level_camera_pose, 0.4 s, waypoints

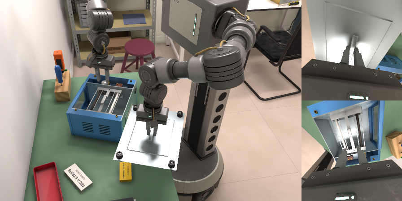R -200 793 1026, 0 100 0, -98 0 19, 30. L 22 824 737, 0 100 0, -98 0 19, 14. Base. Camera 1040, 1 67 74, 100 -2 0
R450698506500600500402500519030 L505706434500600500402500519014 B500500500

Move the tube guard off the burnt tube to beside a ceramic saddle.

R449724501 L505706434500600500402500519000
